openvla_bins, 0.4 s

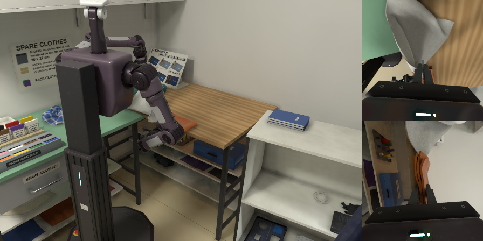R -81 26 1907, 43 -35 83, 4 -92 -40, 17. L -227 -250 2020, 21 93 31, 83 -34 45, 4. Base. Camera 1661, 2 -90 -43

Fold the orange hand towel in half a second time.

127 120 120 128 128 128 20 127 124 113 126 122 116 5 128 128 128
